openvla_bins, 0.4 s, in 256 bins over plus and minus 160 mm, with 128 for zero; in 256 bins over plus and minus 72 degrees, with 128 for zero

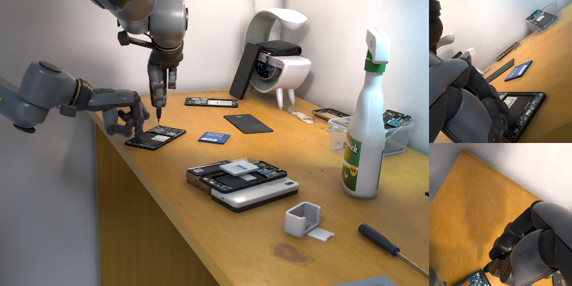R -126 -93 1223, -4 95 32, -12 -33 94, 0, tips 17 38 123, 24 53 124, 6 56 124, -14 43 56. L -156 -17 1145, 39 77 50, -79 56 -24, 0, tips 23 -44 81, 23 -40 120, 6 -44 75, -13 -40 67. Base. Camera 377, 4 -95 -32

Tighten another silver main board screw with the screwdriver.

132 128 128 125 202 154 0 128 128 128 128 128 128 128 128 128 128 128 128 128 128 128 128 128 128 0 128 128 128 128 128 128 128 128 128 128 128 128 128 128 128
